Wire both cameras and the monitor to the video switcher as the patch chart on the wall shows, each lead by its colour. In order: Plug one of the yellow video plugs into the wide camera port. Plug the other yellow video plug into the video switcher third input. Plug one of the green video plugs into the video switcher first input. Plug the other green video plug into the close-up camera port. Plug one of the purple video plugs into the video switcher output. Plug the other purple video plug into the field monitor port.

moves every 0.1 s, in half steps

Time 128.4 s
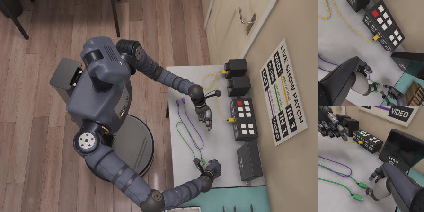C568 R568871316484593534590500544012t515528624i515566625m507543574r490540566l479539559e496779263 L571847359520540411465418455018t515476624i515430625m506457574r490460566l479461559e503848438

R493548517
R494536513
R495522509
R497510503
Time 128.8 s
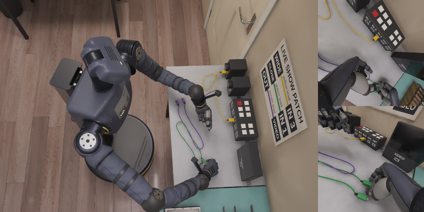C568 R567878319483593534590500544012t515528624i515566625m507543574r490540566l479539559e497785265 L571847359520540411465418455018t515476624i515430625m506457574r490460566l479461559e503848438

R499502502
R500500500
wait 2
R500502500t500504500i500496500
hold
Rt500504500i500496500
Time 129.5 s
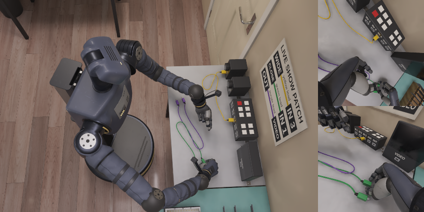C568 R567878319484593534590500544008t515531624i515563625m507543574r490540566l479539559e497786265 L571847359520540411465418455018t515476624i515430625m506457574r490460566l479461559e503848438

Rt500504500i500495500
hold
Rt500503500i500495500
Rt500503500i501495500
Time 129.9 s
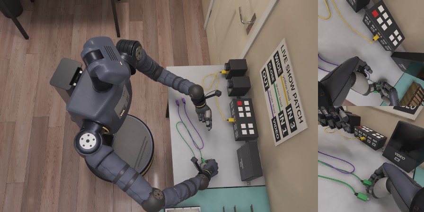C568 R567878319484593534590500544003t515534624i516559626m507543574r490540566l479539559e497786265 L571847359520540411465418455018t515476624i515430625m506457574r490460566l479461559e503848438

R500496500t500502499i500497499
R499470502501498498500t501509497i502491496m500500498r500500498l500500499
R500442508504494493500t502515495i503486494m500500497r500500497l500500497
R507428527515480477500t502516494i503485494
